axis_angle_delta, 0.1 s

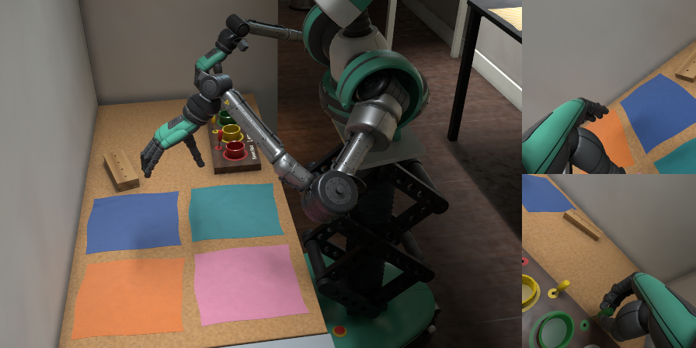R 422 -328 921, 1 1 -100, 98 22 1, 6, tips 15 36 124, 23 56 125, 6 57 125, -10 43 56, -22 42 51. L 539 254 1027, 0 0 -100, -100 0 0, 96, tips 15 12 123, 21 -106 124, 4 -106 125, -12 -107 122, -28 -104 102. Base. Camera 500 1403 1763, -11 -82 -56, -99 15 -1

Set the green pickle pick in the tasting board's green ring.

right position: -0.5 -0.7 -0.5; rotation: -0.56 0.81 -0.16 0.4; gripper: 0.0; thumb: 0.1 0.7 -0.2; index: -0.1 -0.4 -0.2; middle: 0.0 -0.4 -0.2; ring: 0.0 -0.1 0.1; little: 0.0 0.0 0.0
left position: 0.0 0.0 0.0
base: 0.0 0.0 0.0
